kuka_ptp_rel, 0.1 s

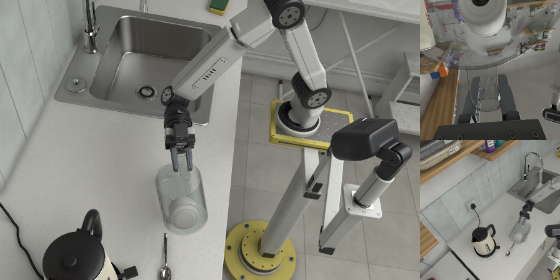R joints -21 26 118 90 80 -144, 423 319 1145, -26 96 -13, -97 -26 0, 22. Camera 404 868 1941, -3 -62 -78, -99 -11 13

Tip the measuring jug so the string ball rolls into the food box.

PTP_REL {A1 0.81, A2 0.73, A3 0.00, A4 0.26, A5 1.75, A6 -0.83}
GRIP(0.0)
